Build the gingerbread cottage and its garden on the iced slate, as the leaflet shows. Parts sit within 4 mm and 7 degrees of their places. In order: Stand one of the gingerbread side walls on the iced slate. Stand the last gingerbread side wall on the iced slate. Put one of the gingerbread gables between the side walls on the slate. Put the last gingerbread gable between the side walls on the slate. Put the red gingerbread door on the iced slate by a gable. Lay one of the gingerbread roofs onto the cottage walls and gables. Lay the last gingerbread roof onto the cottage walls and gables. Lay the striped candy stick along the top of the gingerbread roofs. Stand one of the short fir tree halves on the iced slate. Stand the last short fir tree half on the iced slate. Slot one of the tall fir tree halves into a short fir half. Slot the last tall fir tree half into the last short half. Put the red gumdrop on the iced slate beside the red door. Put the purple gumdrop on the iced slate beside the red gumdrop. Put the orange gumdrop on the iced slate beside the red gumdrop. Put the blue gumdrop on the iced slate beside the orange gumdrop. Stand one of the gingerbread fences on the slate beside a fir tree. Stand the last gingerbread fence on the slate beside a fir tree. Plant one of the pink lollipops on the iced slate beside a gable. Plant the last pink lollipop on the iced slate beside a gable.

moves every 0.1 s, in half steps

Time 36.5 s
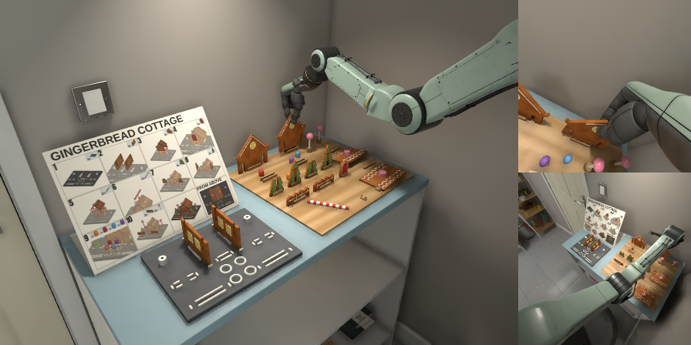C530 R523625557497600505446494584000t519545648i522566650m508553577r486550569e588584458

R495428489
R485422473r500502499
R477424456
R468440437
R460458423499502499500
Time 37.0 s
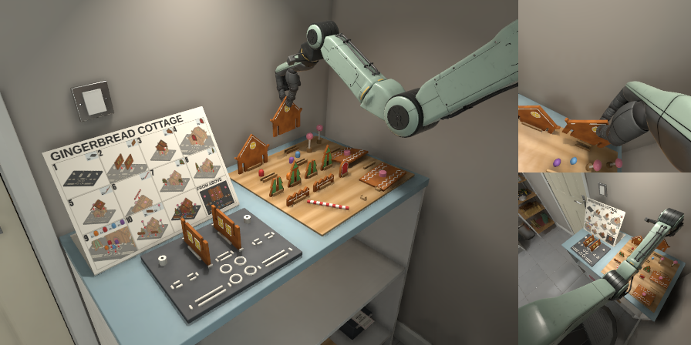C530 R517607546496600505446494584000t520545648i522566650m508554576r486552568e584585456

R455480415
R453492413
R453500413
R453500413499502501500
R453502410
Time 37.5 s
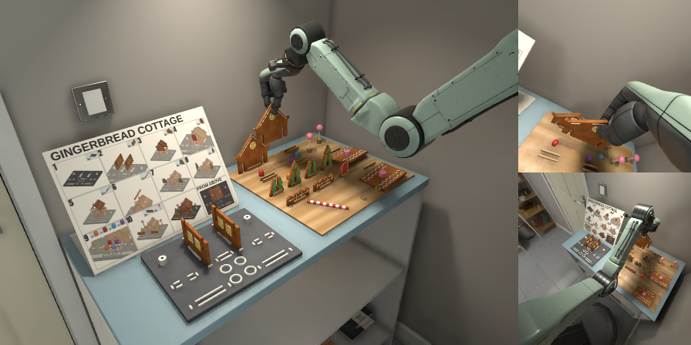C530 R504605522496600505448493585000t520545648i522566650m508554576r486552568e579591444

R451502411
R453502413499500499500
R453500413
R454502411
R454500414500502500500
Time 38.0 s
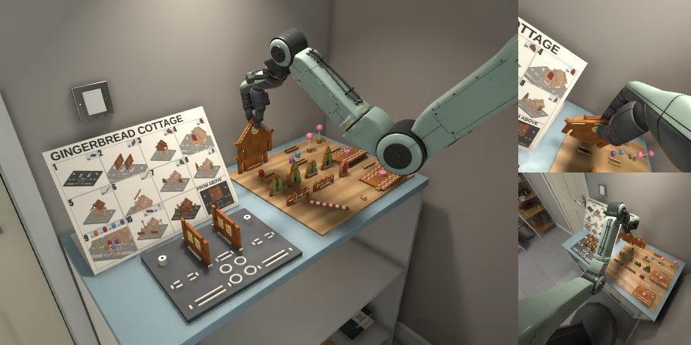C530 R491605498496600505448494585000t520545648i522566650m508554576r486552568e573594431

R454500414
R453500413
R454500411
R456500413
R454500414
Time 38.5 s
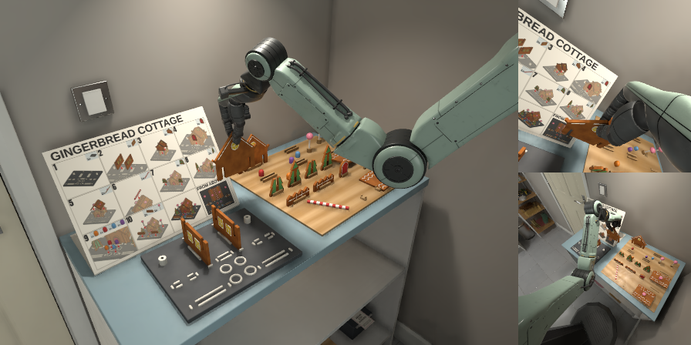C530 R478605474496600505449494586000t520545648i522566650m508554576r486552568e567595420

R453500413497502500500
R453500413
R454500414500500500500
R456500413500500500500
R457502417
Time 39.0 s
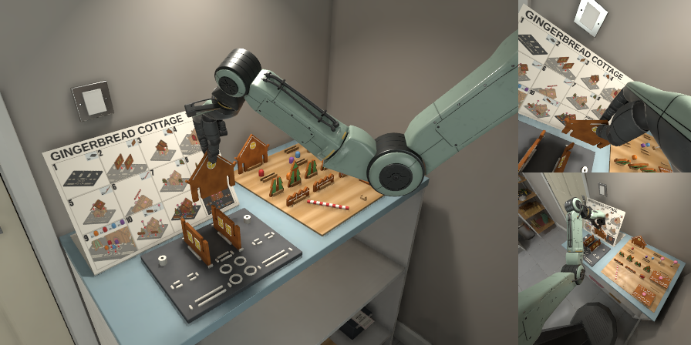C530 R465606450497600505450494586000t520545648i522566650m508554576r486552568e560592409

R461502427
R468506437
R480518461
R492526483
R499518496
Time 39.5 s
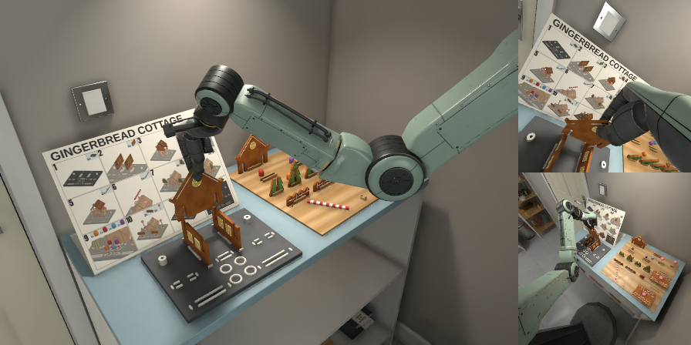C530 R458610439497600505450494586000t520545648i522566650m508554576r486552568e557590402

hold
hold
R500500500
R500500500500502500500
R503500500501502501500
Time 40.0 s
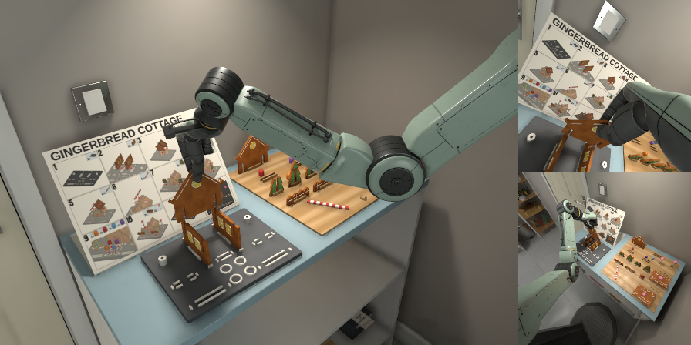C530 R458610439496600505451494587000t520545648i522566650m508554576r486552568e557590402

R503500500503502503500
R503502500503502503500
R503502500503502503500
R503506500
R500510500
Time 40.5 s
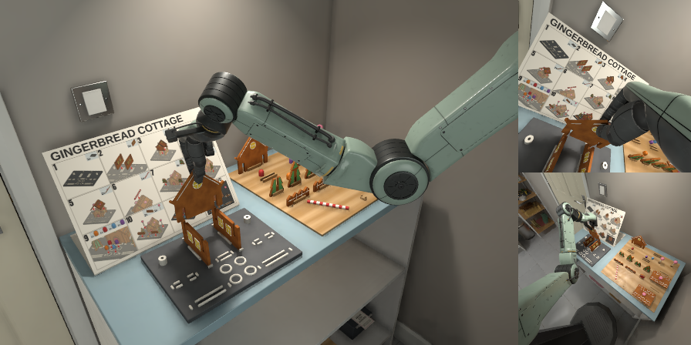C530 R459612439494600507452491587000t520545648i522566650m508554576r486552568e558592402

R500510500
R500510500
R500510500
R500510500
R500510500
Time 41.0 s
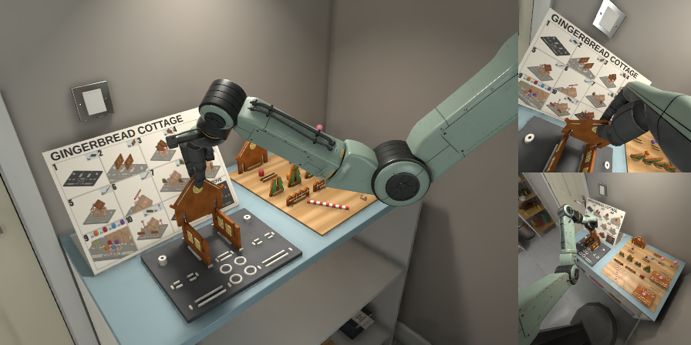C530 R458615439494600507452491587000t520545648i522566650m508554576r486552568e559593402

R500512500
R501512499
R503510500
R501510501
R500510500
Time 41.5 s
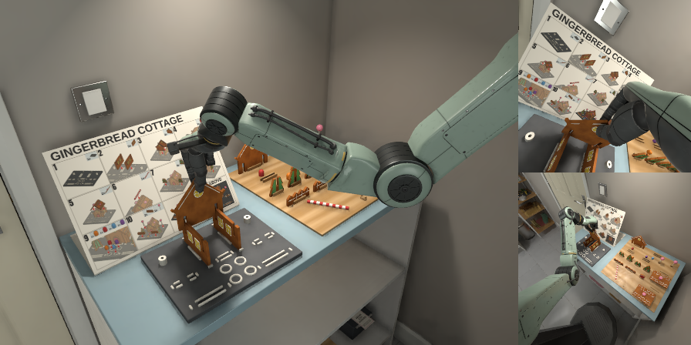C530 R459617439494600507452491587000t520545648i522566650m508554576r486552568e560593401

R500510500
R500510500
R500510500
R500510500
R500510500
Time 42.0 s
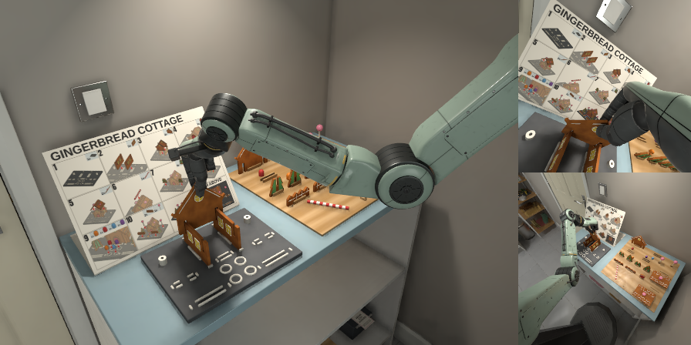C530 R458621439494600507452491587000t520545648i522566650m508554576r486552568e561594401

R501510501
R501510501
R501510499
R501510499
R500510500
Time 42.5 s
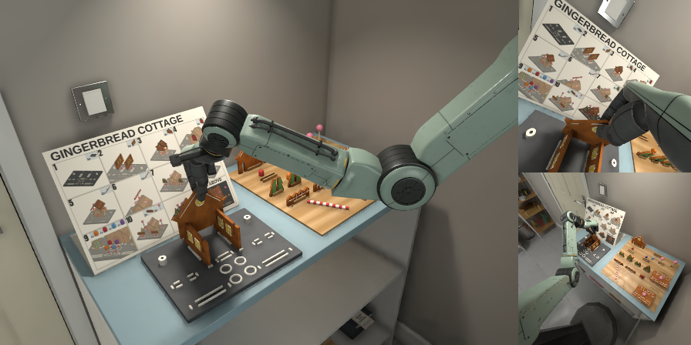C530 R459624439494600507452491587000t520545648i522566650m508554576r486552568e562595401

R500510500
R500510500
R501510501t503512496
R501512501
R500512500
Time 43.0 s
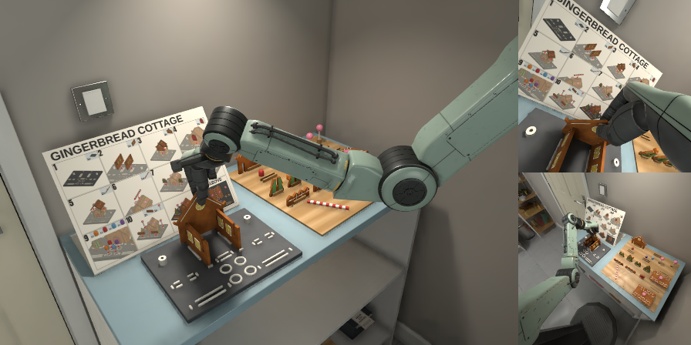C530 R459627439495600507452491587000t520545648i522566650m508554576r486552568e563595401

R500510500
R500508500
R501510499
R501510499
R500510500
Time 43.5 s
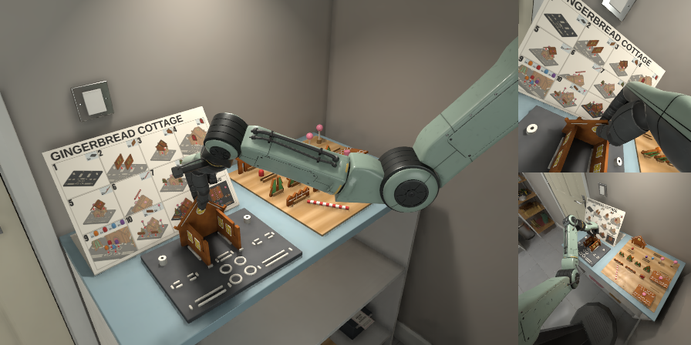C530 R459630439494600507452491587000t520545648i522566650m508554576r486552568e563596401

hold
R501502501
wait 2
Rt502509498i502491497
R501500501t501503499i501497499
Rt500499500i500501500
hold
Rt500499500i499501500
hold
Rt500497500i499503500
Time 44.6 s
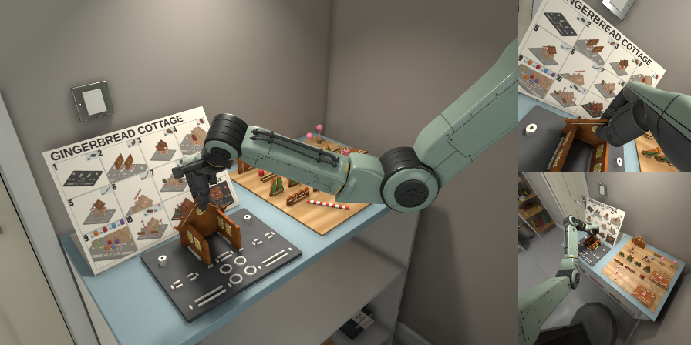C530 R459630439494600507452491587000t520543649i522568651m508554576r486552568e564596401

R500496500t500494500i499507500m500499503r500498503
R500480500m500497505r500497507
R500460500m500499508r500497508
R504440504t499500500i500501500r500498507
R507430516m500500504r500499505
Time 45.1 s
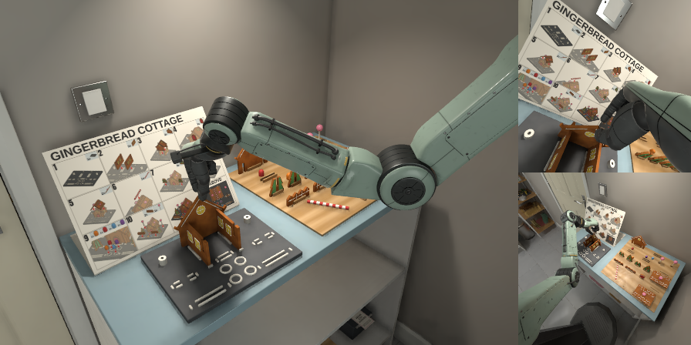C530 R459620440494600507452491587007t520538649i521575651m508552584r487548577e562595402

R517444544m500500503
R526466574500498497500m500500503r500500502
R534488591m500500503
R534498597m500500503
R536502596500498500500m500501502
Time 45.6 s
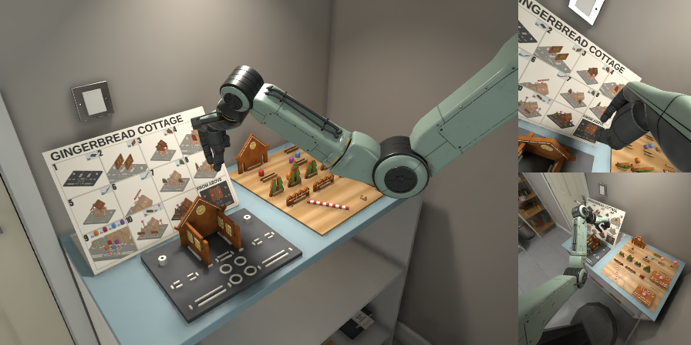C530 R467614462495600507451492587006t519538649i521574650m508552589r487548579e564595410

R537502594500498500500
R537504594500498500500
R536504596
R534502597500498500500
R536502596
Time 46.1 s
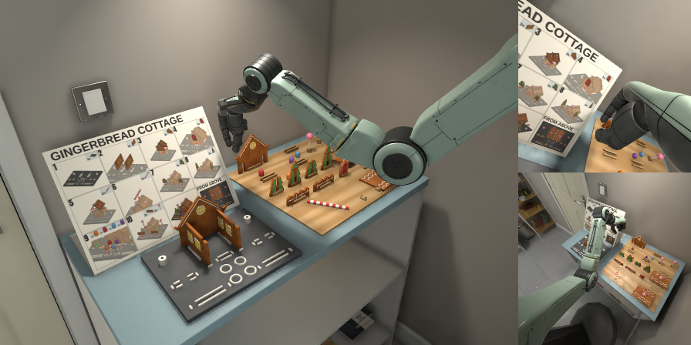C530 R477615488495600506449493586006t519538649i521574650m508553589r487548579e569595423

R536502596
R536502596500500500500
R536500596500498500500
R537502594
R536502593500498500500
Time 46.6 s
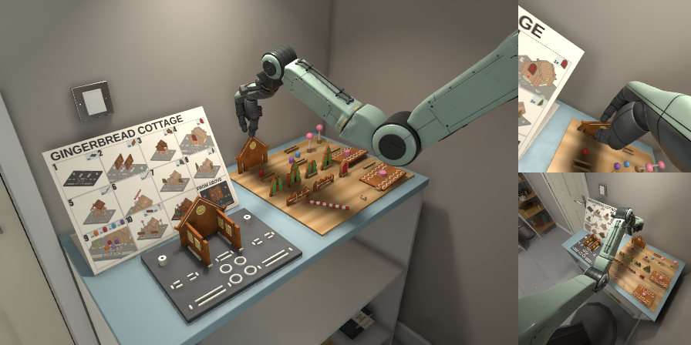C530 R488616514496600505448494585006t519538649i521574650m508553589r487548579e572591436

R534502591
R530506581
R524510569
R510520540
R500526514
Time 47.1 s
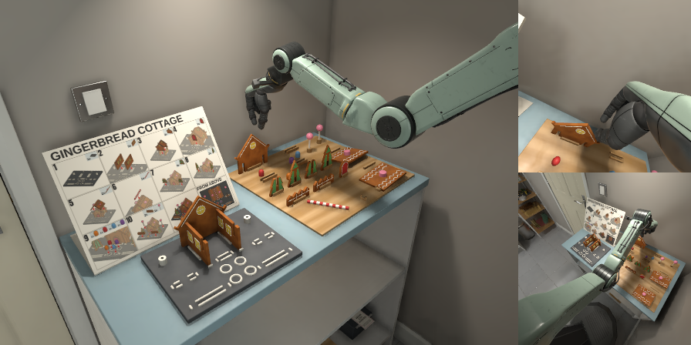C530 R494619531496600504447494585006t519538649i521574650m508553589r487548579e574586446

R497520500
hold
R500502497
R500500500500498500500
R500500500
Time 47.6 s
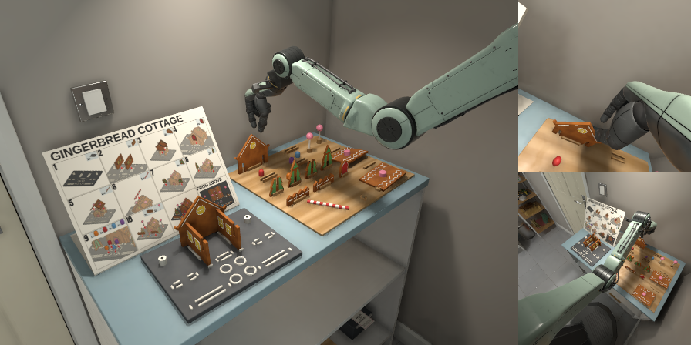C530 R493621531496600505446494584006t519538649i521574650m508553589r487548579e574587446

hold
R499502499
R493512496
R487524493499500499500
R486532491
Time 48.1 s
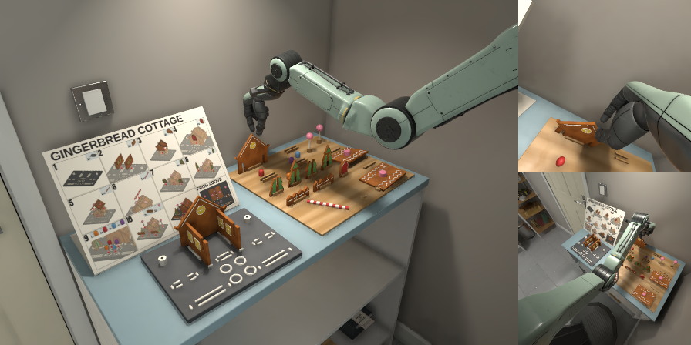C530 R492624530496600504446495584006t519538649i521574650m508553589r487548579e574586445

R486532491
R487530493
R490526493
R494516494
hold
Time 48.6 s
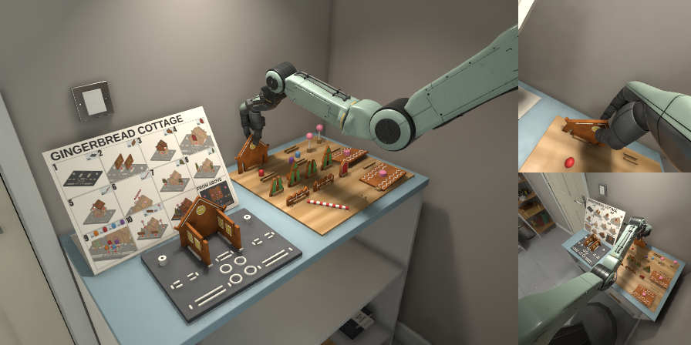C530 R489631528497600504446495584006t519538649i521574650m508553589r487548579e573587444

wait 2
Rt500503500i500495500
Rt500505500i500494500
Ri501494500
Rt500504500i501493500
Rt500504500i501494500
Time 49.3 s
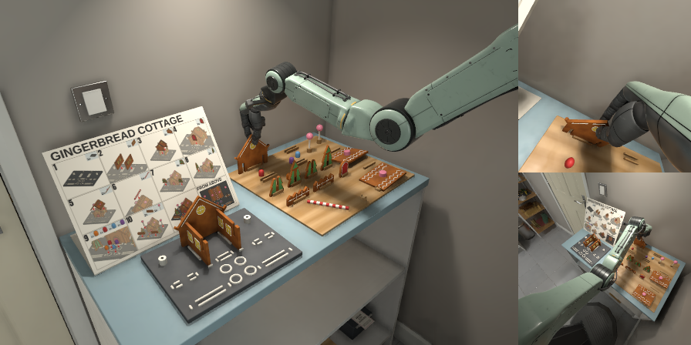C530 R489631528496600504446494584000t519543649i522568651m508553589r487548579e573587444

Rt500504500
Rt501504499i501494498
Rt501509497i501490496m500500497r500501497
Rt501513495i502486494m500499496r500500496
hold
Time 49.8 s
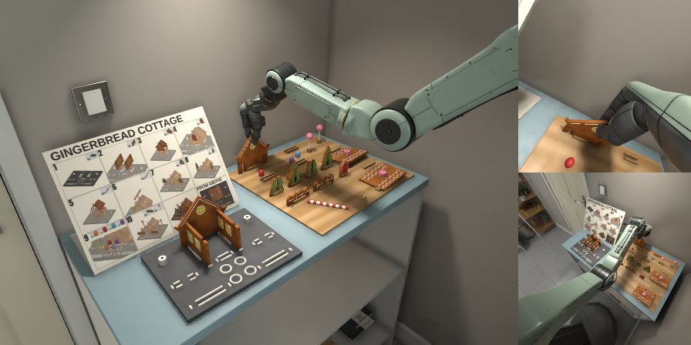C530 R489631528496600504446495584000t519544649i522565651m508553587r487549577e573587444

Rt502513496i503486495m500500496r500500497
R500498500m500500496r500500497
Rm500500496r500500497
Rt501513496m500500496r500501497
Rm500500496r500501497
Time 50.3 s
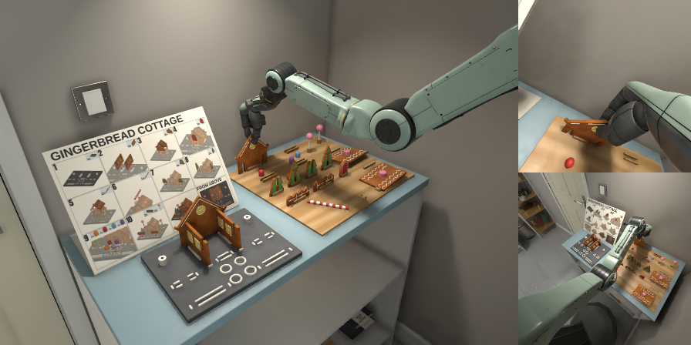C530 R489631528496600504446494584000t520545648i523565651m508552581r487549572e573587444

R500488500
R500470500i501485495m500501497r500501497
R502452490
R503440475
R506444448t502513496m500501499r500502499
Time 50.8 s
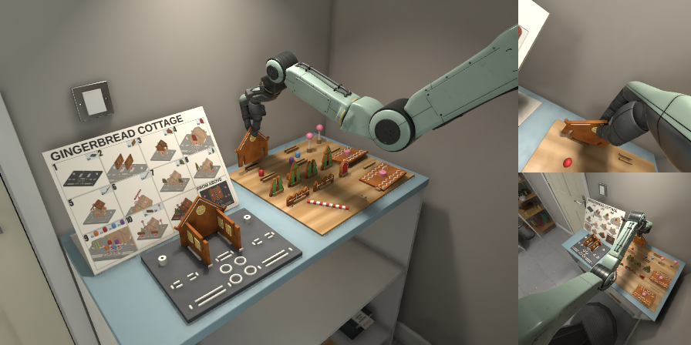C530 R489622526496600505446494584000t519545649i522565651m508553577r486550568e572587443

R508462421
R510478403500502497500
R511486398
R511488398499502499500
R511488398
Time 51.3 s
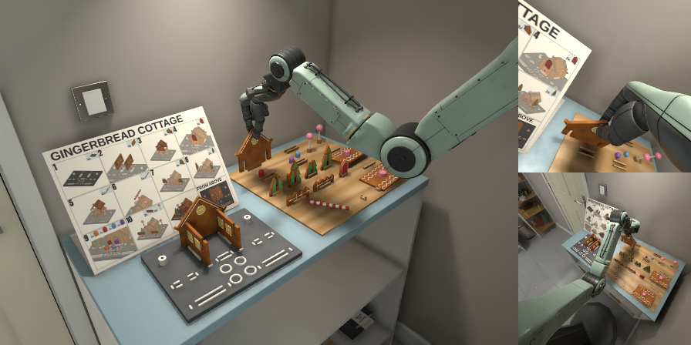C530 R491614501496600506448493585000t519544649i522565651m508554576r486552568e576597429

R508486398
R505486398
R501486397499502499500
R496486397
R488486398
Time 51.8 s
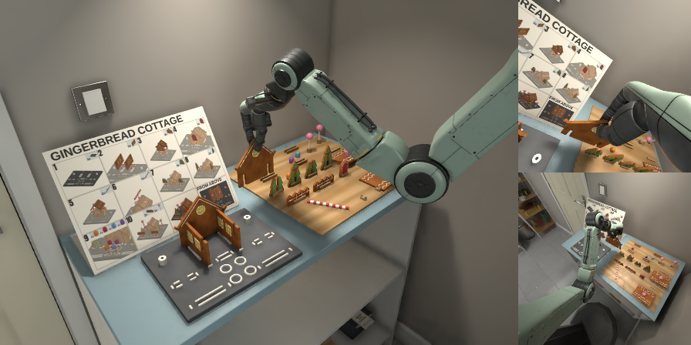C530 R492610473496600506449493585000t519544649i522565651m508554576r486552568e579603416

R481486399
R474484403499502499500
R467482404
R461482404497502500500
R457482408
